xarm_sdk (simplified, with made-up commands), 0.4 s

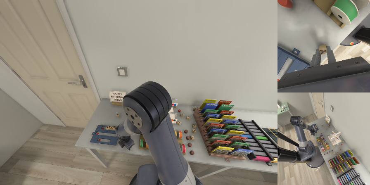R 266 269 27, 0 -1 -100, -59 -81 0, 21. Base. Camera 25 163 730, 76 7 -65, 10 -100 0
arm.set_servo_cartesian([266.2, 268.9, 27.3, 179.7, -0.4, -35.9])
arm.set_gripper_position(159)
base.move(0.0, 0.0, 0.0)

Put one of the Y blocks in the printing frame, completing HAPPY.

arm.set_servo_cartesian([273.7, 282.4, 70.9, 179.7, -0.4, -39.2])
arm.set_gripper_position(0)
